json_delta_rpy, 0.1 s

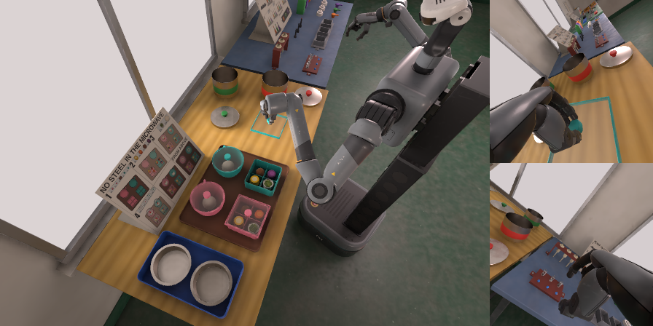R 468 -419 236, 24 8 -97, 91 34 25, 26, tips 17 17 123, 26 76 125, 6 43 74, -13 41 66. L 454 267 148, 1 -1 -100, -79 61 -1, 17, tips 17 -28 123, 25 -62 126, 6 -60 124, -14 -43 57. Base. Camera -39 942 1026, 39 -40 -83, -73 -69 -1

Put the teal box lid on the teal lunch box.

{"left": {"position": {"x": -8.8, "y": 21.0, "z": 1.0}, "grip": 0.02}}
